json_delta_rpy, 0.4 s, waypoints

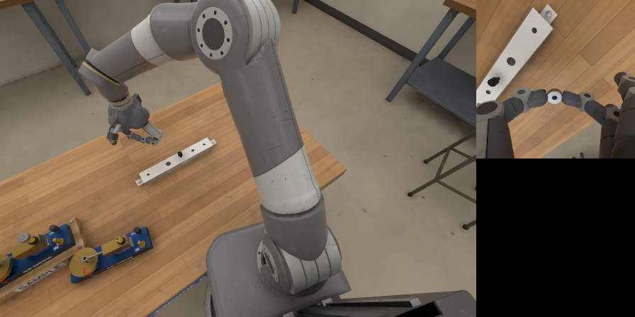R 556 312 80, 0 0 -100, 52 85 0, 19, tips 0 -24 158, 30 100 174, 0 19 160, -30 100 174. Base. Camera 7 137 721, 51 -15 -85, -28 -96 0

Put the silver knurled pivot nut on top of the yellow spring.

{"arm": {"position": {"x": -129.9, "y": 57.2, "z": 26.0}, "rotation": {"roll": 0.0, "pitch": 0.0, "yaw": 0.5}, "grip": 0.03, "thumb": {"thumb_x": 0.0, "thumb_y": 2.6, "thumb_z": -1.1}, "index": {"index_x": 0.0, "index_y": 0.6, "index_z": 0.0}, "middle": {"middle_x": 0.0, "middle_y": -4.7, "middle_z": -1.8}, "ring": {"ring_x": 0.0, "ring_y": -0.4, "ring_z": 0.2}}}
